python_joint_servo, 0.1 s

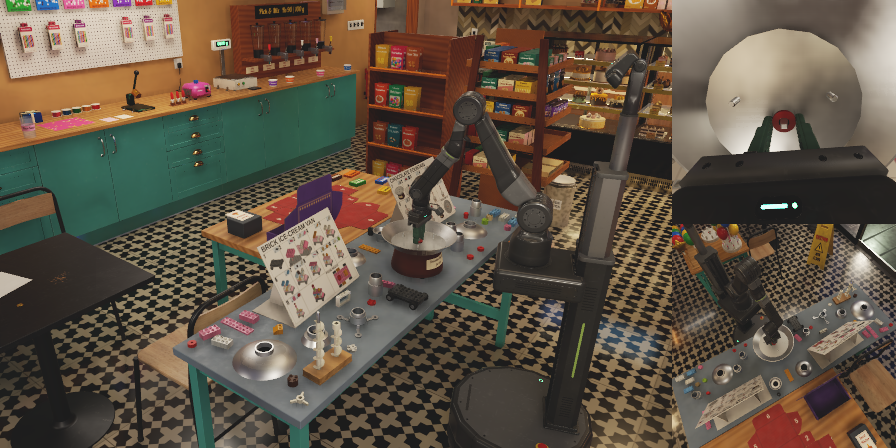R joints 3 43 103 0 34 16, 476 -88 127, 0 0 -100, 33 94 0, 33. Torso joints 531. Base. Camera 177 1935 1093, 28 -87 -41, -95 -30 0
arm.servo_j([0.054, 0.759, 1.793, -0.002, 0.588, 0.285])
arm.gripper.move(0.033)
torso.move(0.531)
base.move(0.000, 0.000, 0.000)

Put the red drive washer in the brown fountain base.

arm.servo_j([0.053, 0.760, 1.794, -0.002, 0.586, 0.286])
arm.gripper.move(0.050)
